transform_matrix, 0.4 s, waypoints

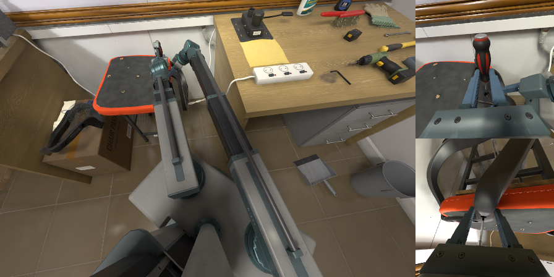R 508 692 592, -21 64 -74, -94 -35 -4, 47. L 493 725 690, 63 70 -33, 75 -66 0, 20. Camera 12 39 1211, 36 27 -89, 59 -81 0
right matrix: 0.284 -0.937 -0.205 0.508 -0.688 -0.348 0.637 0.692 -0.668 -0.039 -0.743 0.592; gripper: 0.047
left matrix: 0.218 0.748 0.627 0.493 0.251 -0.664 0.704 0.725 0.943 0.004 -0.333 0.690; gripper: 0.020

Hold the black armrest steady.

right matrix: 0.270 -0.943 -0.197 0.509 -0.692 -0.332 0.641 0.692 -0.669 -0.036 -0.742 0.591; gripper: 0.038
left matrix: 0.216 0.755 0.619 0.494 0.254 -0.655 0.711 0.726 0.943 0.004 -0.333 0.687; gripper: 0.000
